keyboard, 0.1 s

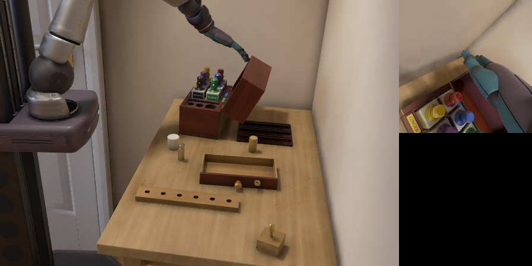R 84 469 1463, 2 100 0, 96 -1 29, 24, tips 61 101 75, 26 139 101, 4 140 114, -18 138 105, -41 115 93. Base. Camera 667, 1 45 89, 100 -3 0

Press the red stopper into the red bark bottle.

> x13 thumb -3 -11 6 index -4 -26 12 middle -1 -33 7 ring 1 -23 11 little 1 -6 3
